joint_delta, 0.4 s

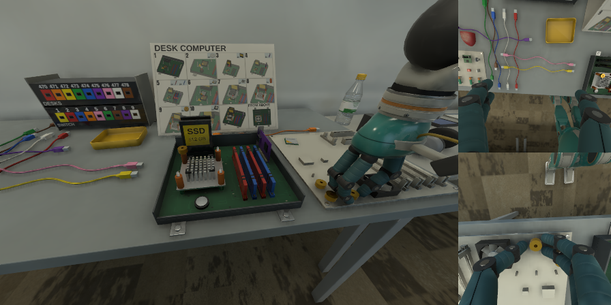R joints 84 79 -94 125 77 -64 -22, 360 -270 21, 1 -1 -100, 0 100 -1, 21, tips 0 -20 145, 12 18 146, -12 18 146. L joints 99 77 -62 80 -81 107 -62, 511 372 313, 0 1 -100, 0 -100 -1, 126, tips 0 75 145, 12 -74 147, -12 -74 147. Torso joints 467. Base. Head -8 33. Camera 196 -12 235, 83 -12 -54, -14 -99 0

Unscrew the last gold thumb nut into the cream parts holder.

R524522516519534477490501t500502499i500499499m500500499 B500500500
